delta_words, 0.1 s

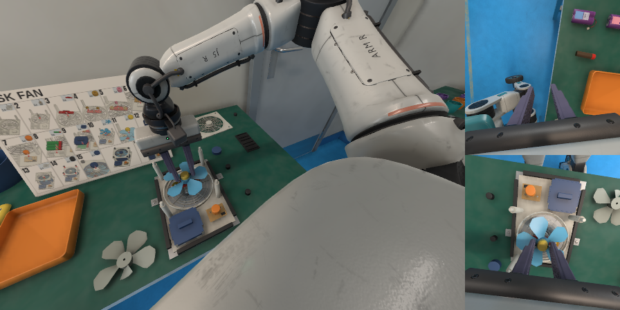R -140 360 273, 0 100 0, -90 0 -44, 35. L -408 309 -117, 0 100 -1, -67 0 74, 40. Base. Head -42 46. Camera 444, 0 72 69, 100 0 0

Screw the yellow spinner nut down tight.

R ccw 28 L right 0 B500500500 E501500
